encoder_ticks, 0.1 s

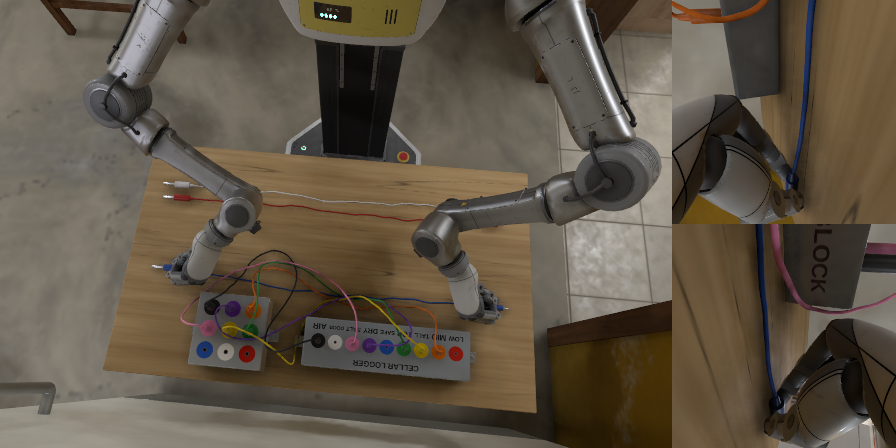R joints 28 45 -72 101 -14 -99 52, 553 -365 13, 0 -82 -57, 100 0 0, 4, tips 16 36 135, 17 65 136, 7 47 80, -11 43 71. L joints 64 45 -120 104 17 -98 88, 569 351 12, 0 82 -57, -100 0 0, 3, tips 16 -36 135, 17 -64 136, 7 -47 80, -11 -43 71. Torso joints 830. Base. Camera 748 27 1045, -31 -4 -95, -10 99 -1
2365,2557,1233,3197,1885,924,2638,4,16,36,135,17,65,136,7,47,80,-11,43,71,2777,2561,687,3237,2239,933,3049,3,16,-36,135,17,-64,136,7,-47,80,-11,-43,71,830,0,0,2048

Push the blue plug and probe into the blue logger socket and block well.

2365,2557,1234,3196,1886,927,2639,0,17,41,133,17,58,134,7,47,80,-11,43,71,2777,2561,686,3234,2238,935,3050,0,17,-42,135,18,-59,136,7,-47,80,-11,-43,72,830,0,0,2048
